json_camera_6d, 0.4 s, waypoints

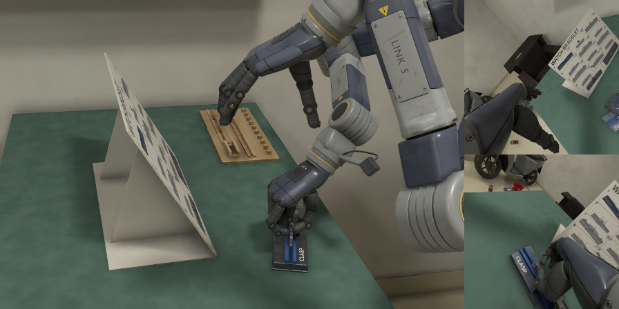R 103 148 1164, -8 91 41, -90 10 -41, 2, tips 17 34 106, 18 58 108, 6 44 69, -10 41 61, -22 40 56. L 54 -53 876, -4 90 44, 99 10 -13, 96, tips 15 12 123, 21 -106 124, 4 -106 125, -13 -107 122, -28 -104 102. Base. Camera 676, 3 -90 -44
{"right": {"position": [0.103, 0.148, 1.164], "rotation": [0.419, 0.403, -0.814, -0.904, 0.103, -0.414], "gripper": 0.002, "thumb": [0.017, 0.034, 0.106], "index": [0.018, 0.058, 0.108], "middle": [0.006, 0.044, 0.069], "ring": [-0.010, 0.041, 0.061], "little": [-0.022, 0.040, 0.056]}, "left": {"position": [0.054, -0.053, 0.876], "rotation": [0.163, -0.430, 0.888, 0.986, 0.103, -0.131], "gripper": 0.096, "thumb": [0.015, 0.012, 0.123], "index": [0.021, -0.106, 0.124], "middle": [0.004, -0.106, 0.125], "ring": [-0.013, -0.107, 0.122], "little": [-0.028, -0.104, 0.102]}, "base": [0.000, 0.000, 0.000]}

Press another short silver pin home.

{"right": {"position": [0.101, 0.142, 1.159], "rotation": [0.419, 0.403, -0.814, -0.904, 0.103, -0.414], "gripper": 0.003, "thumb": [0.018, 0.034, 0.106], "index": [0.018, 0.060, 0.108], "middle": [0.007, 0.044, 0.072], "ring": [-0.010, 0.041, 0.064], "little": [-0.022, 0.040, 0.058]}, "left": {"position": [0.054, -0.053, 0.876], "rotation": [0.163, -0.429, 0.889, 0.986, 0.104, -0.131], "gripper": 0.096, "thumb": [0.015, 0.012, 0.123], "index": [0.021, -0.106, 0.124], "middle": [0.004, -0.106, 0.125], "ring": [-0.013, -0.107, 0.122], "little": [-0.028, -0.104, 0.102]}, "base": [0.000, 0.000, 0.000]}
